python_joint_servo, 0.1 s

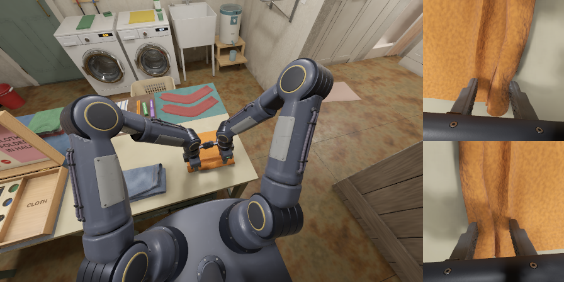R joints 7 41 10 120 -56 33 -38, 385 -182 852, 0 0 -100, 100 0 0, 44. L joints -21 58 15 104 -49 41 -16, 386 -35 851, 0 0 -100, -100 0 0, 44. Torso joints 555. Base. Head -16 56. Camera 42 -21 1557, 54 -16 -83, -28 -96 0
right.servo_j([0.122, 0.709, 0.180, 2.097, -0.979, 0.579, -0.661])
right.gripper.move(0.044)
left.servo_j([-0.370, 1.015, 0.262, 1.810, -0.850, 0.719, -0.281])
left.gripper.move(0.044)
torso.move(0.555)
base.move(0.000, 0.000, 0.000)
head.move(-0.282, 0.971)

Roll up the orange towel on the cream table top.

right.servo_j([0.128, 0.722, 0.188, 2.067, -0.966, 0.594, -0.680])
left.servo_j([-0.360, 1.023, 0.266, 1.783, -0.844, 0.736, -0.304])
